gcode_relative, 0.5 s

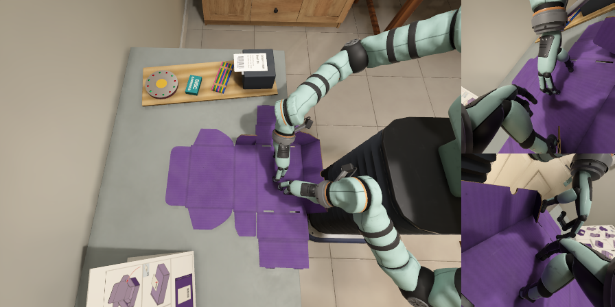R 446 -41 815, 11 1 -99, 0 100 1, 59, tips 11 5 105, 17 74 106, 4 80 105. L 406 51 854, 0 0 -100, -98 21 0, 43, tips 13 -1 99, 13 -78 100, 5 -36 62. Base. Camera 592 174 1533, 1 -33 -94, -100 -2 0

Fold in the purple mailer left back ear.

T1 G91 G1 X0.0 Y-0.3 Z0.0 A0.0 B0.0 C0.0 S67.6
T2 G91 G1 X42.7 Y34.3 Z31.5 A0.4 B-4.7 C-22.8 S14.5
T2 M100 (thumb) 0.3 -15.2 -7.8
T2 M100 (index) 1.0 15.1 -7.5
T2 M100 (middle) 0.0 0.7 -1.1
